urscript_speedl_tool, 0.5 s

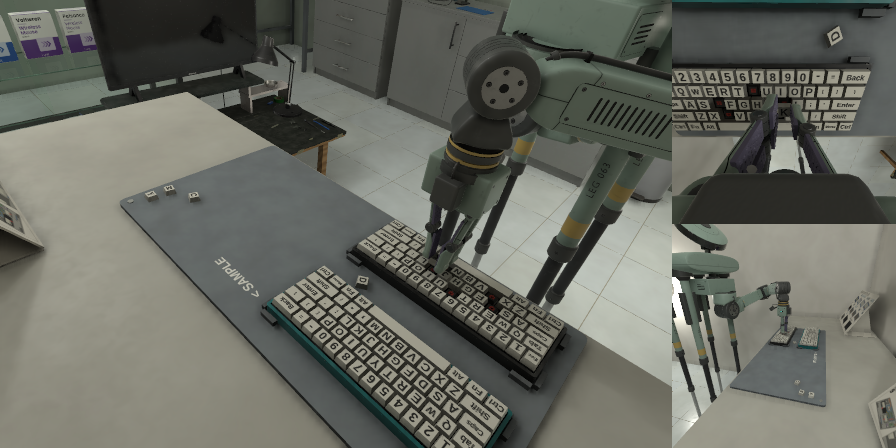R 178 373 420, 0 100 0, -71 0 70, 15. Camera 440, 5 62 78, 100 -8 0

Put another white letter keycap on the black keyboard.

speedl(in_tool([0.004, -0.001, 0.014, 0.00, 0.00, 0.00]), a=5)
rq_move(227)
